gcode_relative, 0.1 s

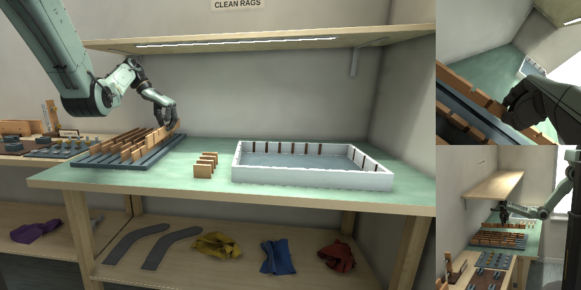R 390 485 106, 0 0 -100, 88 -48 0, 3, tips 19 45 149, 31 67 150, 8 67 150, -13 45 71. Base. Camera 255 -464 295, 35 89 -28, 93 -37 -2

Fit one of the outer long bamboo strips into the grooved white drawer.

G91 G1 X13.4 Y-17.6 Z1.7 A0.0 B0.0 C3.6 S0.0
